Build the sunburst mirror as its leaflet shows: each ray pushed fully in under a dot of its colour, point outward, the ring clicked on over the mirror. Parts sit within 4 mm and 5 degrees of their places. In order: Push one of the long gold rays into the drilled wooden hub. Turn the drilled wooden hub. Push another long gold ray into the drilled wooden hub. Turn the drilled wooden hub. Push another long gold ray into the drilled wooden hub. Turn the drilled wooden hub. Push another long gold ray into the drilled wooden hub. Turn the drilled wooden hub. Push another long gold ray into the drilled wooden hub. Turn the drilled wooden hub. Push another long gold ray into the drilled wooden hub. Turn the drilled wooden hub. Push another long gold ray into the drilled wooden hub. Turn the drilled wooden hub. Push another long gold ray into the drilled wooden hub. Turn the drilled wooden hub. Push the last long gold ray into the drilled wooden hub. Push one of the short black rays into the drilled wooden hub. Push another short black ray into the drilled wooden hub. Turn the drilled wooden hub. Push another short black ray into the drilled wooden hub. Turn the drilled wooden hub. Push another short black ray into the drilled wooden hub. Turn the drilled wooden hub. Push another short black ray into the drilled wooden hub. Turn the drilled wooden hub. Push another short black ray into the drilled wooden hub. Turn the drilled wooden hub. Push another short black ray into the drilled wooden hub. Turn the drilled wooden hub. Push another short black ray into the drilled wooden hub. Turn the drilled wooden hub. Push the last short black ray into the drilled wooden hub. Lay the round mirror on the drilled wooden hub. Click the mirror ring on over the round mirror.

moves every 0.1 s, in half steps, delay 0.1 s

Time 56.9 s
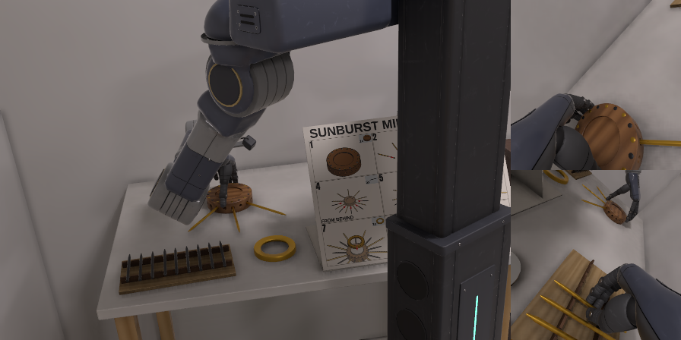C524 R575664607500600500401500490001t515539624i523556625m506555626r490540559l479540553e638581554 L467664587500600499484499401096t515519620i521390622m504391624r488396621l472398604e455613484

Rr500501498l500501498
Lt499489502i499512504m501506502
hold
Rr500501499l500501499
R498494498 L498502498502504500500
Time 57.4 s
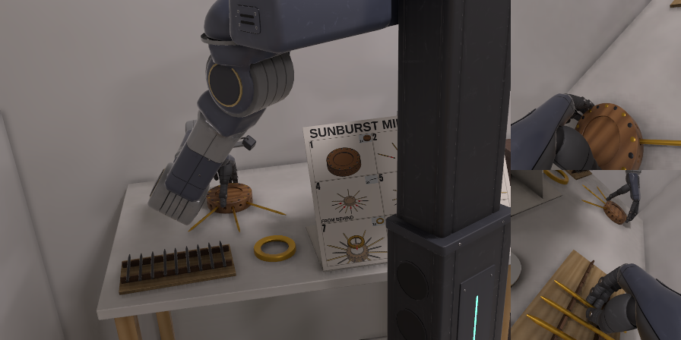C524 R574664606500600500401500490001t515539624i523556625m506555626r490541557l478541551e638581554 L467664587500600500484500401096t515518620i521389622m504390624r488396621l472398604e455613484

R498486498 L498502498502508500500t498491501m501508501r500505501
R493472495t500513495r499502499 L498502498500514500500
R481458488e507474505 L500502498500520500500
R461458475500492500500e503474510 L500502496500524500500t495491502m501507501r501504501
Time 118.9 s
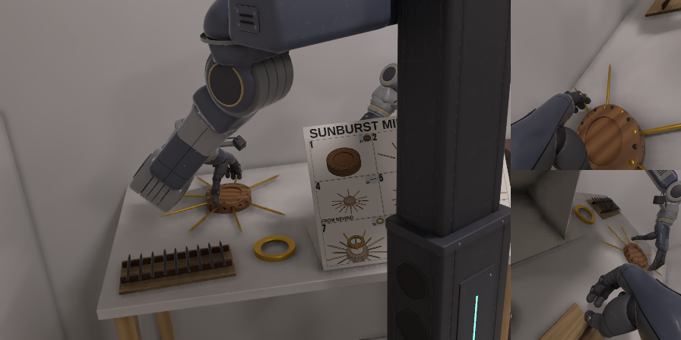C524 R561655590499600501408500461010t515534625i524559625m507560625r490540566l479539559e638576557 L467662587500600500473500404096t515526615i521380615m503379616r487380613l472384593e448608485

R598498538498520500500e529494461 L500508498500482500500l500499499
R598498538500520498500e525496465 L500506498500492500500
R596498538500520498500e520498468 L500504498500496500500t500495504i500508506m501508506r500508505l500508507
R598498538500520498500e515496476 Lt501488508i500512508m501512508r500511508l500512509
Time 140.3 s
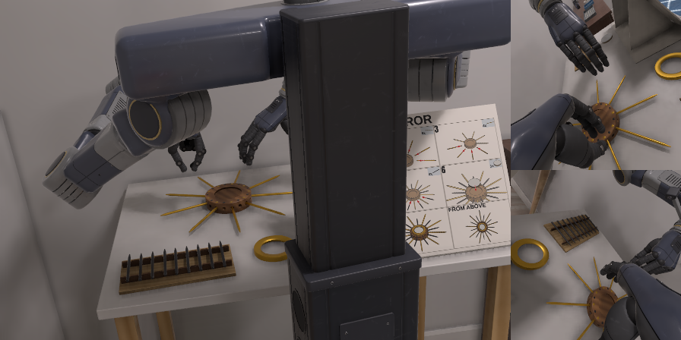C524 R498634571500600506406502467096t515477616i521617617m504619617r487621613l472617592e593582551 L442637562500600498405500470010t515466624i523441625m506441625r490459565l478461559e404608486

R466502515498536499500m500501499 L476522400502510501500e498538414
R467504514498536499500 L510522400502508501500e512542417
R469502515498536499500 L540522403500508500500e526544425
R469502515497536501500 L563520412500508500500e536544435
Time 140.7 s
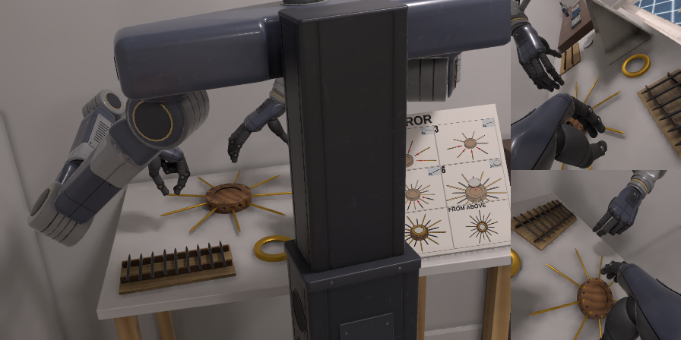C524 R491634574503600504400503491096t515474615i521620615m504620616r487621613l472617592e588580553 L441642543500600500403500475010t515466624i523441625m507441625r490459566l478461559e407618467

R469504515497538501500 L575520418502508501500e543544444
R468504516499538502500 L580522423502508501500e549542445
R468502516500536500500 L577524424501508498500e554540443
R469502515500536500500 L568534432501508498500e557534443
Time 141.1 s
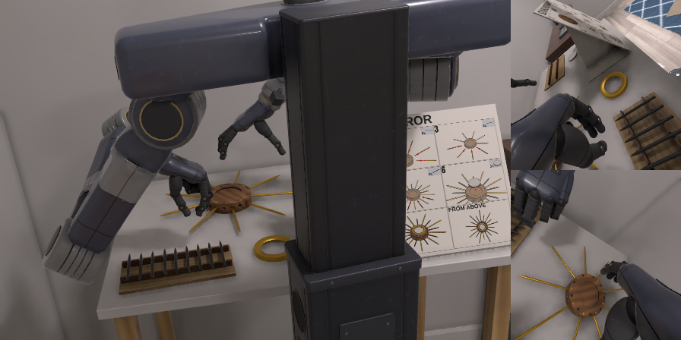C524 R483635578504600501403503522096t515474615i521620615m504620616r487621613l472617592e582577556 L458647524500600502402500482010t515466624i523441625m507441625r490459566l478461559e418627454

R470504513499536502500 L555544446500506500500e551524446
R469504515499536502500 L535544467500504500500e532510458
R469506515497538501500 L519540483e504496472
R469510515497538501500 L507524492e491492488
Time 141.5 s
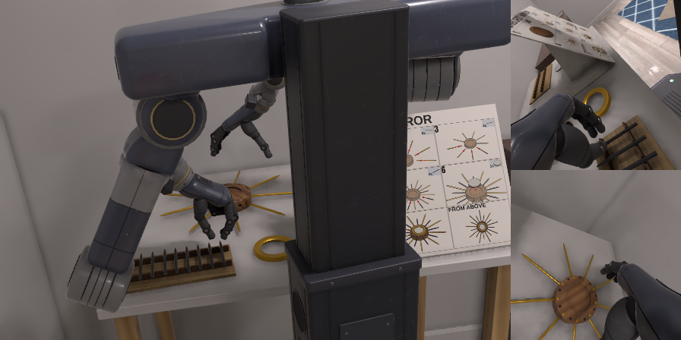C524 R476637581503600499413503548096t515474615i521620615m504620616r487621613l472617592e574574558 L467657516500600503401501485010t515466624i523441625m507441625r490459566l478461559e425630444

R470514513499536502500 L501508498
R474520510499536502500
R479524509500538500500
R483528506502538501500
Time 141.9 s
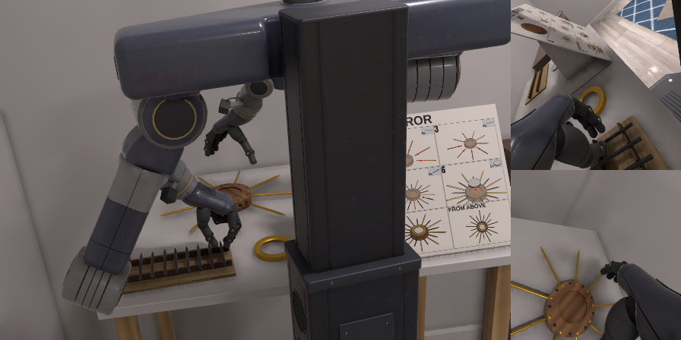C524 R470640584502600497427504568096t515474615i521620615m504620616r487621613l472617592e565576558 L467658516500600503401501485010t515466624i523441625m507441625r490459566l478461559e424629444

R488532505501534503500e464514498
R495534502499526502500
R497532501500518500500
R499520497500510500500
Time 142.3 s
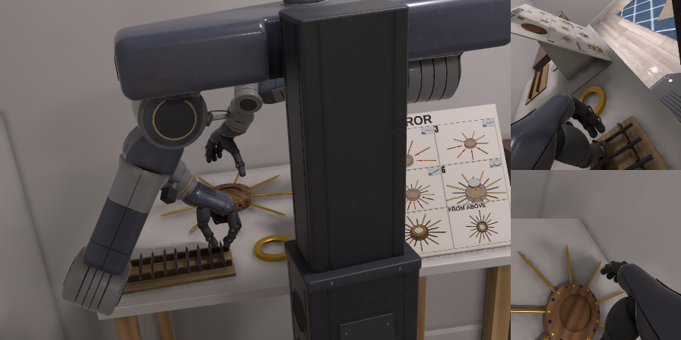C524 R468647585501600497444503583096t515474615i521620615m504620616r487621613l472617592e559580558 L467658516500600503401501485010t515466624i523441625m507441625r490459566l478461559e424629444

R502506497
R501498498502500501500
hold
hold
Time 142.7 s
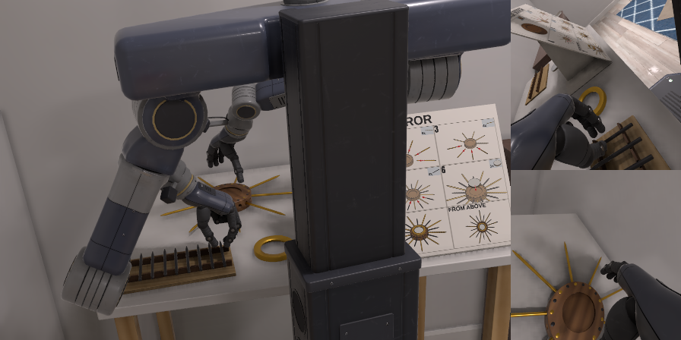C524 R467649585500600497447503585096t515474615i521620615m504620616r487621613l472617592e559581558 L467658516500600503401501485010t515466624i523441625m507441625r490459566l478461559e424629444

hold
hold
hold
L503500499
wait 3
L503506499497498501500
L503516502495498502500
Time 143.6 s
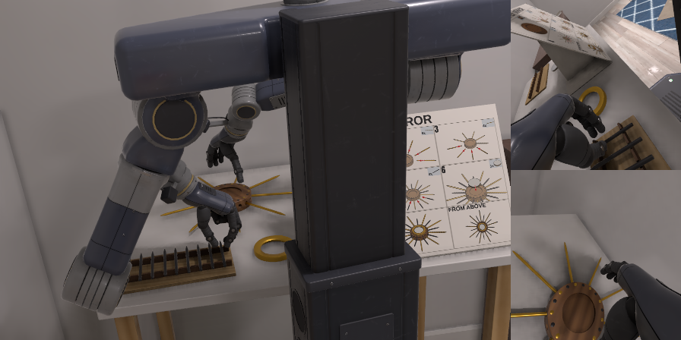C524 R467649585500600497447503585096t515474615i521620615m504620616r487621613l472617592e559580558 L467658516500600502401500484010t515466624i523441625m507441625r490459566l478461559e424630444

L502520501
L501520498
L502518497
L501512498
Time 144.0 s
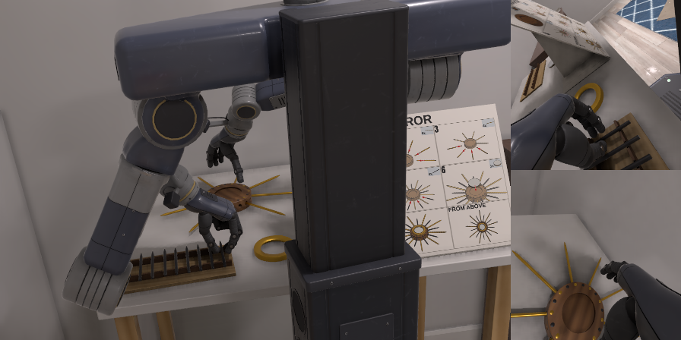C524 R467649585500600497447503585096t515474615i521620615m504620616r487621613l472617592e559580558 L467663517500600500401500484010t515466624i523441625m507441625r490459566l478461559e425630444

hold
hold
Lt500495500i500504500m500504500
Li500505500
Lt500495500i500505500m500505500
